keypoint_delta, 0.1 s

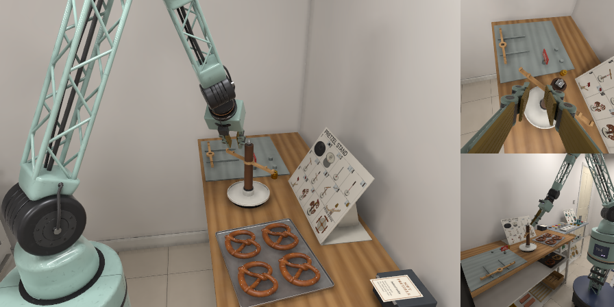R 8 583 1193, 15 79 59, 97 -1 -24, 32. Base. Camera 862, -1 47 88, 100 2 0

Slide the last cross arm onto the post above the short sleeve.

R460514530490501499491503504 B500500500
